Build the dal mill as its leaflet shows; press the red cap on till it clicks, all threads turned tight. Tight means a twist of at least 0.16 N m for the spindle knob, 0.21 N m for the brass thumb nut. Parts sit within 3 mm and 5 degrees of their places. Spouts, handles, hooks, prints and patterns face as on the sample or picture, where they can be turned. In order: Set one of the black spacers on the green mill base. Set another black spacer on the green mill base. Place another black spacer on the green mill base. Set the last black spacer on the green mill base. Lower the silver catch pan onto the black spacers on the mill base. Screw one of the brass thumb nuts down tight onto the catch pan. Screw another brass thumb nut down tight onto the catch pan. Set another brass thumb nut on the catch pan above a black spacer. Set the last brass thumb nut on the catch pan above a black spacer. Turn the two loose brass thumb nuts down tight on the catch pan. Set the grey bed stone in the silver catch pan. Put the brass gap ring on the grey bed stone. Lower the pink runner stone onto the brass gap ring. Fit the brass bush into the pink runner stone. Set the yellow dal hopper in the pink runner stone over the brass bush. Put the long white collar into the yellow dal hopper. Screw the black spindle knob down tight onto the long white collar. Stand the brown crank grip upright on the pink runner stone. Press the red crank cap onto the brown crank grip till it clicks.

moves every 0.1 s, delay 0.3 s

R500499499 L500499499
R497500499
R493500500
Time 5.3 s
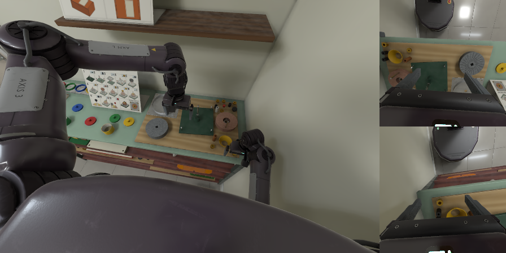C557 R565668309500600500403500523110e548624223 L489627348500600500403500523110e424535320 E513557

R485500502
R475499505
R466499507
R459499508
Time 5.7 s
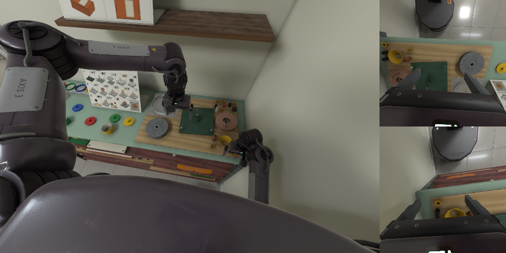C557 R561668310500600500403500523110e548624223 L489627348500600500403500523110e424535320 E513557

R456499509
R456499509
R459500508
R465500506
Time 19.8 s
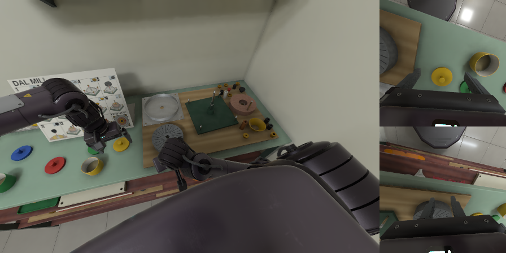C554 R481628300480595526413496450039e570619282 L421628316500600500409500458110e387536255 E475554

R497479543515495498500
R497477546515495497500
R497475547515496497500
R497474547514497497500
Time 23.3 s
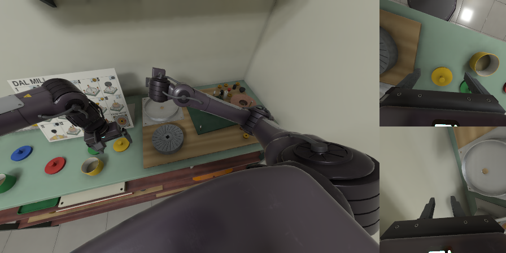C554 R462589383471542586489588454039e564590322 L421628316500600500409500458110e387536254 E475554

R522534533512475462500e515462510
R538535536509476462500e518463506
R553532538506478464500e517463503
R567529538503481466500e517465500
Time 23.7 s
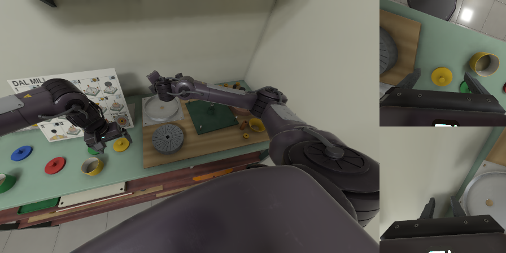C554 R460602395457542580559580489039e572570329 L421628315500600500409500458110e387536254 E475554

R577524535500484469500e517470497
R583519529497486473500e516472495
R585513522495488477500e516475494
R584507515493490480500e514481493
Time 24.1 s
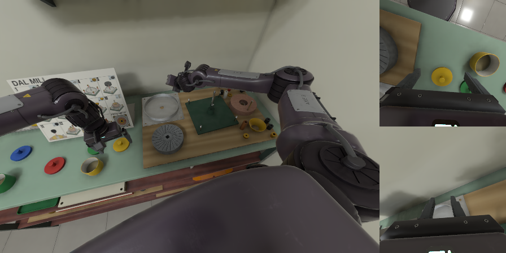C554 R481615411460557572589542516039e578558329 L421628315500600500409500458110e387536254 E475554

R579505509492492484500e512483492
R572502503493494488500e511487493
R562500499493495491500e509488493
R551499495494496494500e506490495
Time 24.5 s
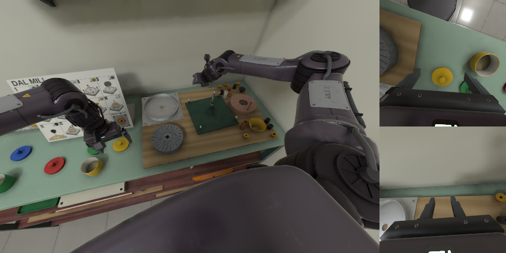C554 R523622422473577558594508534039e589545324 L421628315500600500409500458110e387536254 E475554

R540498494495497496500e505495496
R529498495496498497500e502497498
R517498496e500498500
R507499497e498500502
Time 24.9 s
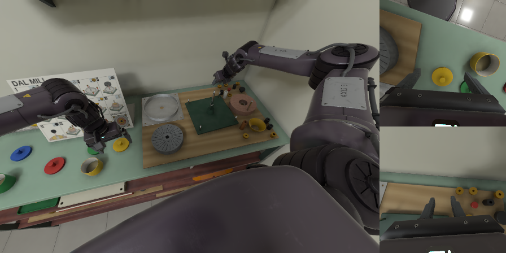C554 R549622421478585548591501540039e594541320 L421628315500600500409500458110e387536254 E475554

Re496499503
R499499498500500500500
hold
hold
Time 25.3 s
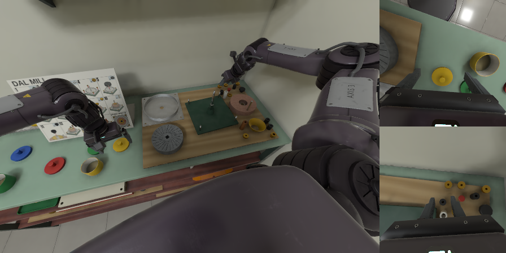C554 R556622420479586546591500542039e595541320 L421628315500600500409500458110e387536254 E475554

hold
hold
R499498498
R499497498
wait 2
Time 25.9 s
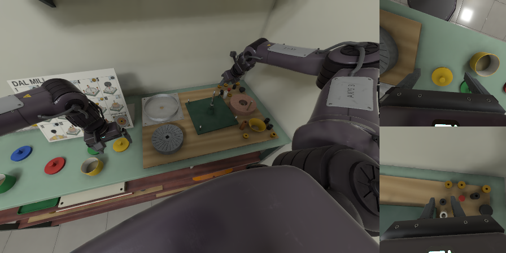C554 R556622420479587545591500542039e595540320 L421628315500600500409500458110e387536254 E475554

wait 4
R499503498
R499508497
R499515498e496510504
R499520498e495513505
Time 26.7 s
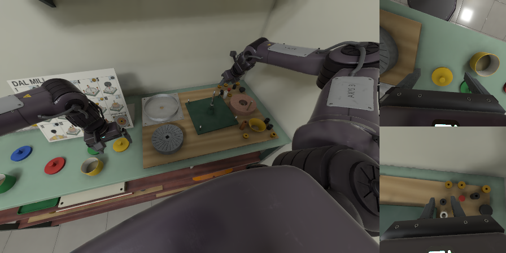C554 R556622420479587546591500542039e595540319 L421628315500600500409500458110e387536254 E475554

R500523498
R499522498
R499516498
R499509498
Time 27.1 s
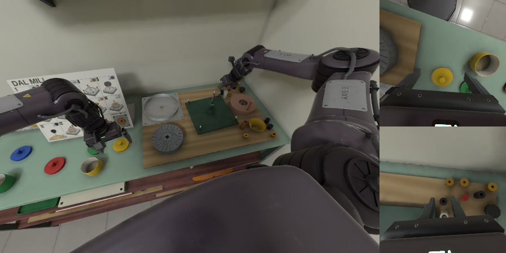C554 R555631420479587545591500542039e594545321 L421628315500600500409500458110e387536254 E475554

R500503498
R500500498
hold
R500499499500500500461
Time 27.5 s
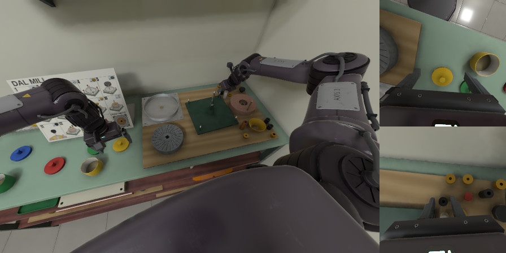C554 R555637420479587545591500542039e593547321 L421628315500600500409500458110e387536254 E475554

hold
hold
R499498498
hold
hold
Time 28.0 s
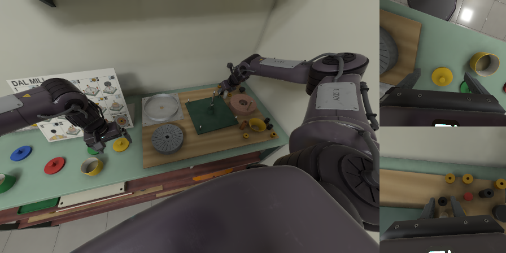C554 R556637420479587545591500542039e593547322 L421628315500600500409500458110e387536254 E475554

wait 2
R500493499
R500485498
R499472495
R497462492
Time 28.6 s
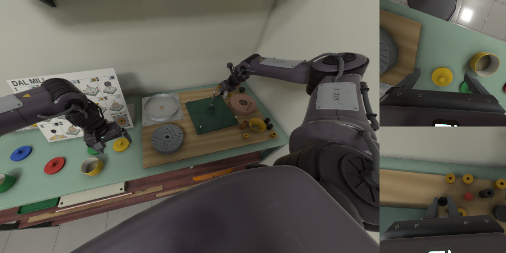C554 R555637420479587545591500542022e593547322 L421628315500600500409500458110e387536254 E475554

R495457484
R493461475
R492481468
R491503466
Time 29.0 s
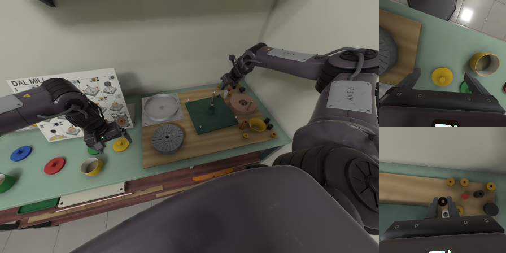C554 R555624417479586546591500542022e597543319 L421628315500600500409500458110e387536254 E475554

R493512475
R496511486
R498506493
hold
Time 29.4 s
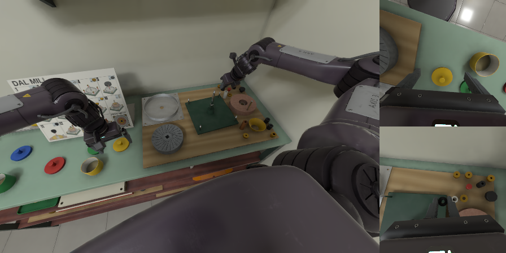C554 R551619404479586546591500542022e606543311 L421628316500600500409500458110e387536254 E475554

hold
hold
hold
hold
hold
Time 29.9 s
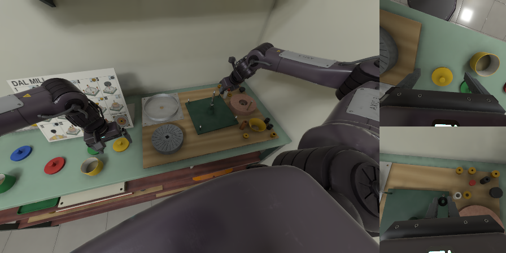C554 R550621403479587545591500542022e606544310 L421628315500600500409500458110e387536254 E475554

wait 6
R498499503
R496500507
R495501509
R496501509
R497503504
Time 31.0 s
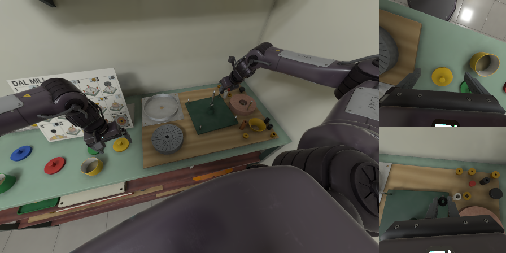C554 R550621405479587545591500542022e605544312 L421628315500600500409500458110e387536254 E475554

R499505500
R500506498e495497504
R500507498e495499505
R500506499e496501504
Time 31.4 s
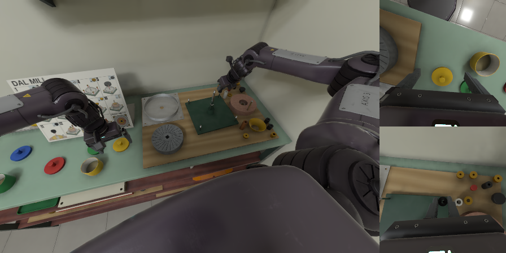C554 R549623407479587545591500542022e602543314 L421628315500600500409500458110e387536254 E475554

R500504499
R499501499
R500500498
R500500498
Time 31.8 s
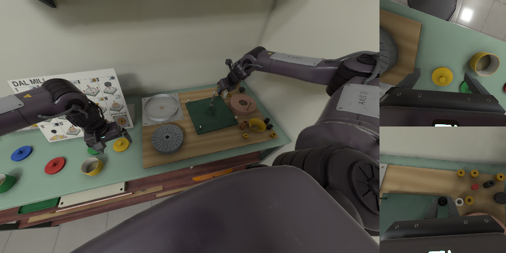C554 R549626407479587545591500542022e602543314 L421628315500600500409500458110e387536254 E475554

hold
hold
hold
R499503498
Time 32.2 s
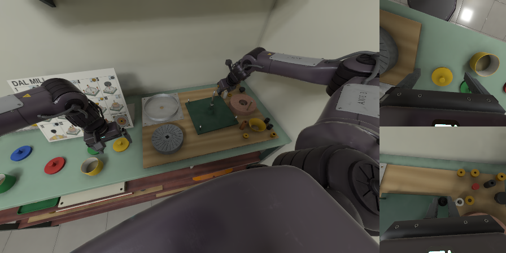C554 R549626407479587545591500542022e602543315 L421628315500600500409500458110e387536254 E475554

R499508498
R500511498
R500511499
R499509499
R499505498500500499513e497505503
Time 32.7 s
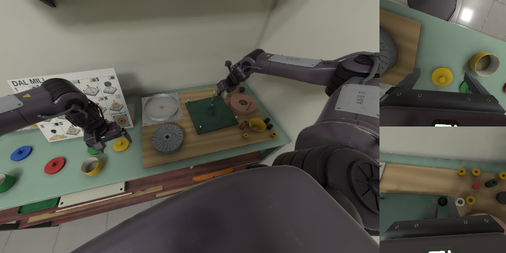C554 R549629407479587545591500542022e601544315 L421628315500600500409500458110e387536254 E475554

hold
R500500499500500500500
R500499499
hold
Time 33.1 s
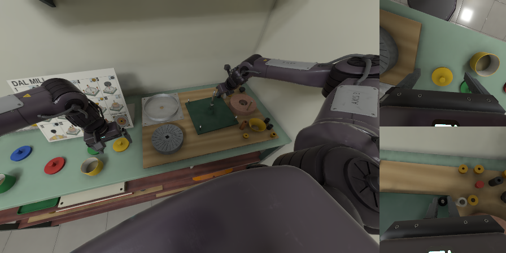C554 R549633407480587545591500542022e601546316 L421628315500600500409500458110e387536254 E475554

hold
hold
hold
R500494498
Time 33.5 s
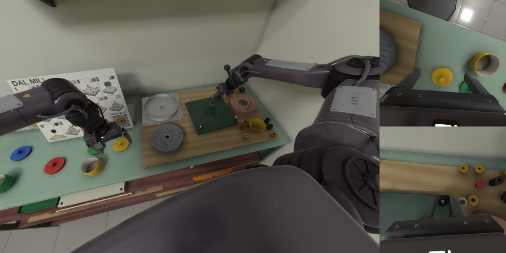C554 R549633407479587545591500542035e601546316 L421628315500600500409500458110e387536254 E475554

R500487499500500500504
R502479501500504500500
R507474505501509500500
R517476514501513500500
R528483523500515500500
R533490529500515500500
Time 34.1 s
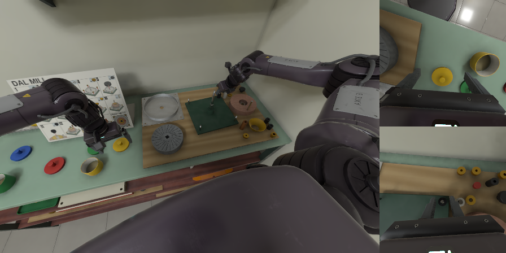C554 R550627408481587546593500538035e602544315 L421628315500600500409500458110e387536254 E475554

R535497531500514500500
R535502530500515500500
R534506528500515499500
R529508524501512499500
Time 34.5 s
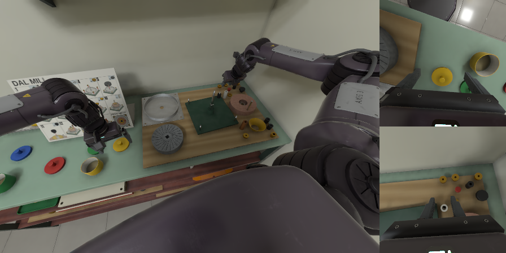C554 R561621418490587549598500519039e599543317 L421628316500600500409500458110e387536254 E475554

R523509519501510500500
R516508511501507500500
R509504506
R504500502500501499500
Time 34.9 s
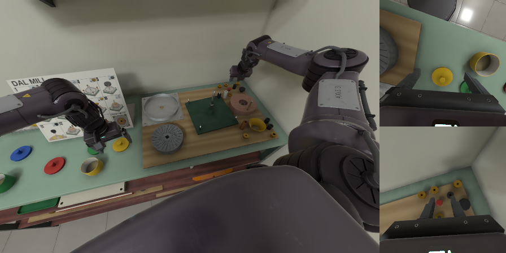C554 R576624430501587550600500498039e590545324 L421628315500600500409500458110e387536254 E475554

R500499498500501499500
hold
hold
R500499498
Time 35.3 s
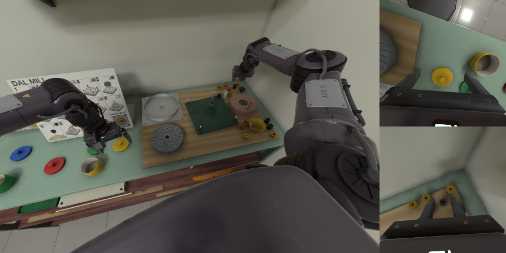C554 R580626435505587550600500491039e585548327 L421628315500600500409500458110e387536253 E475554

hold
hold
hold
hold
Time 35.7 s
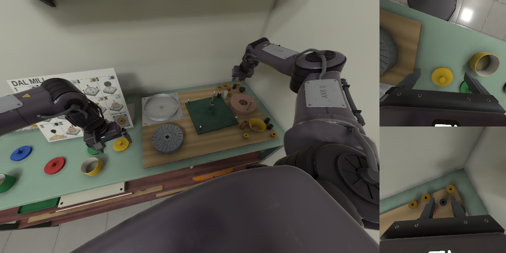C554 R581627435505586550600499491039e585548326 L421628315500600500409500458110e387536254 E475554

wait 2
R499503498
R499508497
R499515497
R499519498
R499517498
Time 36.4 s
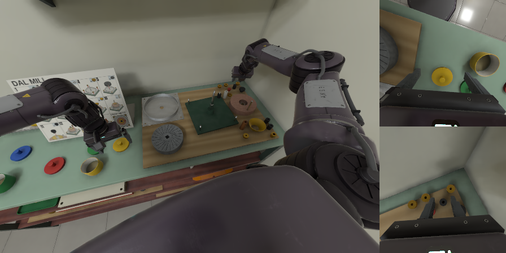C554 R580629434505587550600499491039e585549327 L421628315500600500409500458110e387536254 E475554

R500511498
R500504497
hold
hold
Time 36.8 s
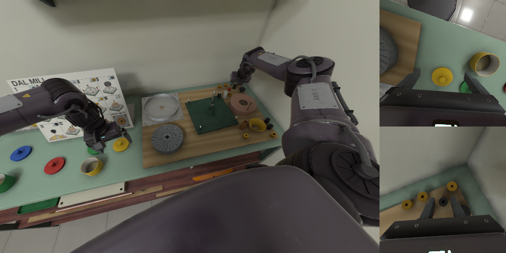C554 R580636434505587550600499491039e583552327 L421628315500600500409500458110e387536253 E475554

R499498498500500501461
hold
hold
hold
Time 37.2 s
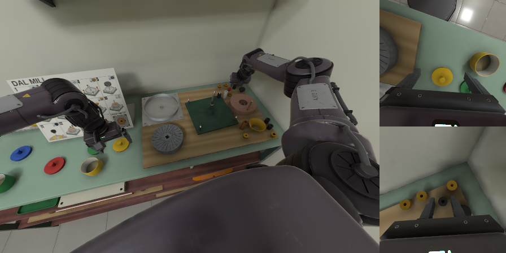C554 R580637434505587550600500491039e583552327 L421628315500600500409500458110e387536254 E475554

R500498498
hold
hold
hold
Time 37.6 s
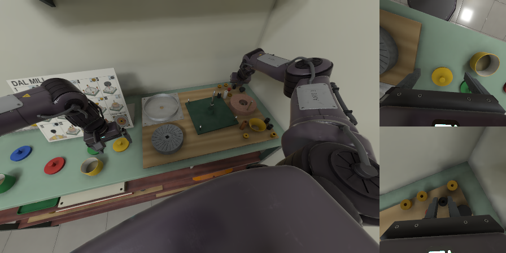C554 R580637434504587550600500491022e583552327 L421628315500600500409500458110e387536254 E475554

R499492498
R498484497
R493473493e504484498
R486464489
R477460484
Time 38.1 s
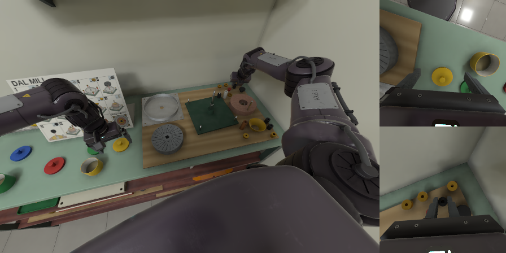C554 R580634434504587550600500491022e584551327 L421628315500600500409500458110e387536253 E475554

R471461480
R467463479
R464466478
R461471475
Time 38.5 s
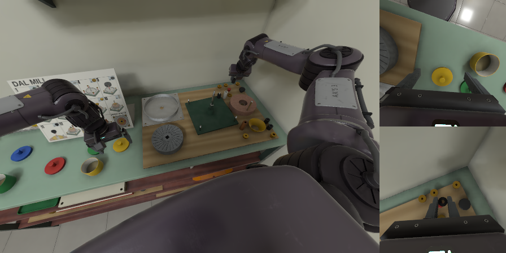C554 R571618428504586550600500491022e590543323 L421628315500600500409500458110e387536254 E475554

R458477474
R456484473
R455489472e486491507
R455495472e483491508
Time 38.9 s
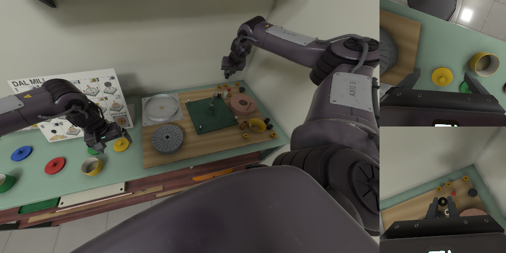C554 R556606420504586550600500491022e592539322 L421628315500600500409500458110e387536254 E475554

R454498472
R454499471
R455500471
R454500471e470489511
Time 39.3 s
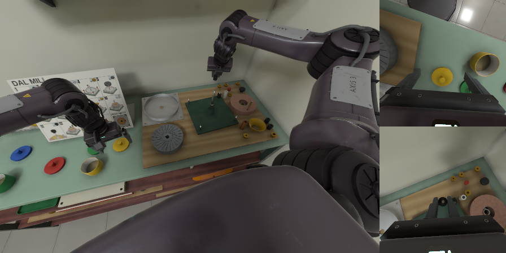C554 R536602408505586550600500491022e588535323 L421628315500600500409500458110e387536254 E475554

R455502471e466486510
R457510473e465493510
R462521476
R474531483500500500500 L500499499
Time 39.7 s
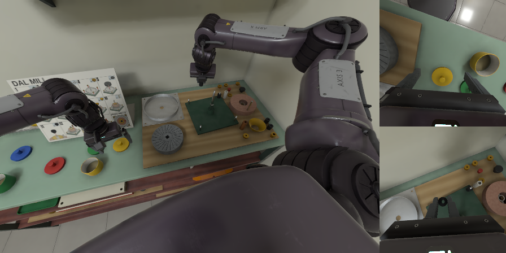C554 R513603395504586550600500491022e575530328 L421628315500600500409500458110e387536254 E475554

R486536490
R495529496
R499517498
R501507498
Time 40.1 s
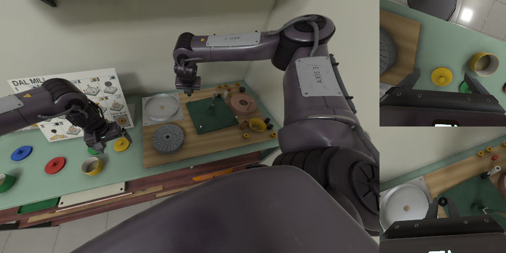C554 R501616387505587550600500491022e565534332 L421628315500600500409500458110e387536254 E475554

hold
hold
hold
hold
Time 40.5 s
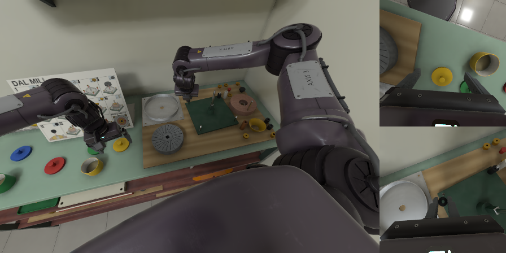C554 R500621387505587550600500491022e564536333 L421628315500600500409500458110e387536254 E475554

hold
R501499499
R501500500
hold
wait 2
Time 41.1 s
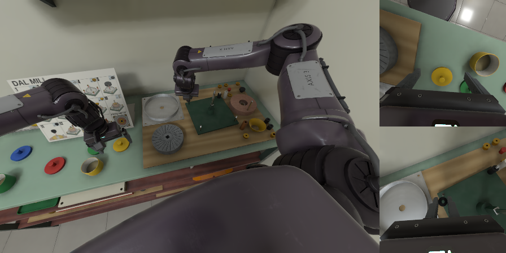C554 R501621387505587550600500491022e564536333 L421628315500600500409500458110e387536254 E475554

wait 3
R501499503
R502499509
R502500511
R501500510
R501503505
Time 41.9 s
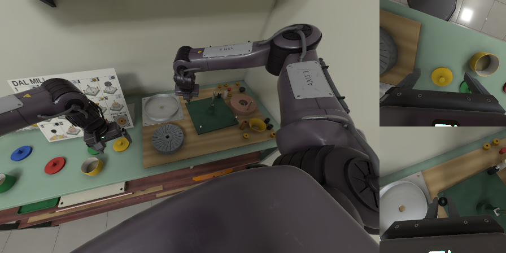C554 R501621388505587550600500491022e564536333 L421628315500600500409500458110e387536254 E475554

R501506500
R500507498
R500507499
R500505499
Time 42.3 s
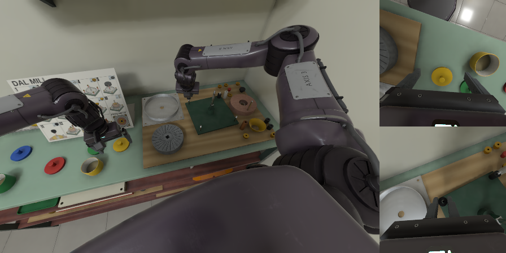C554 R502622392505587550600500491022e564538333 L421628315500600500409500458110e387536254 E475554

R500502499
R500501499
R501502499
hold
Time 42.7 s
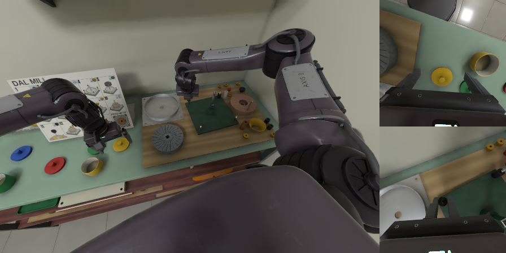C554 R501625393505587550600500491022e563539333 L421628315500600500409500458110e387536254 E475554

hold
R501500499
R501499499
hold
